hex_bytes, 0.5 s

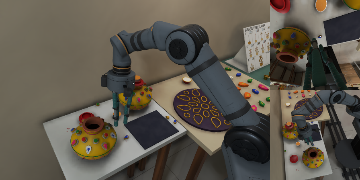R -20 569 572, 0 97 -22, 51 19 84, 30. Base. Camera 1426, 4 59 81, 100 -7 0

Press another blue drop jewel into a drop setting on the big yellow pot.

7798699056AF8583D9C37800800800
